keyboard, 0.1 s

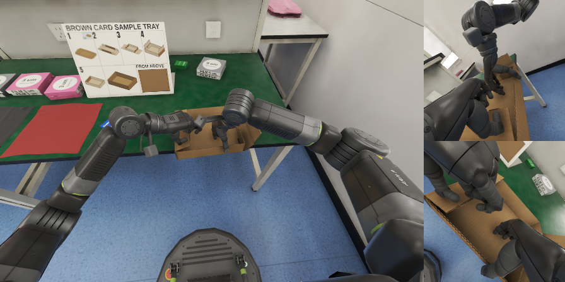R 43 498 344, 10 96 -27, -34 29 90, 79, tips 15 2 125, 21 92 126, 4 100 124, -12 93 121, -27 94 107. L -64 454 337, 28 95 16, -82 33 -47, 18, tips 17 -24 106, 17 -71 108, 6 -44 74, -10 -40 66, -22 -39 60. Base. Head -6 46. Camera 528, 1 82 58, 100 -2 0

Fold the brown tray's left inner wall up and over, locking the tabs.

R> x1 ring 0 -2 0 little 0 -1 1 L> f2 j1 x1
